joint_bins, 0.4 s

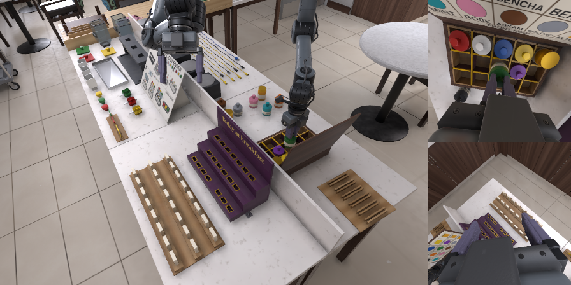R joints 30 20 -37 117 57 -101 -16, 571 -180 508, 65 0 -76, 0 -100 0, 94. L joints -2 1 -6 88 -9 -86 49, 410 200 131, 0 0 -100, 56 -83 0, 16. Torso joints 776. Base. Camera 1192 -8 922, -67 -10 -73, -8 99 -6

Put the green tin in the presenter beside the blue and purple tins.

128 128 128 128 128 128 128 255 131 130 126 113 130 140 128 1 128 128 128 128
